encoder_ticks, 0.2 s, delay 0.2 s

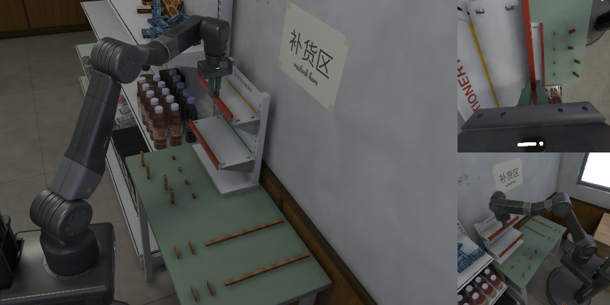R joints -46 43 41 -1 95 -56, 542 408 1172, 2 0 -100, -98 -22 -2, 9. Torso joints 482. Base. Camera 305 -817 1884, 19 76 -62, 98 -20 6
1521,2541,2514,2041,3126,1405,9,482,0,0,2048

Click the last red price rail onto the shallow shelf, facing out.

1523,2545,2509,2041,3127,1403,0,482,0,0,2048
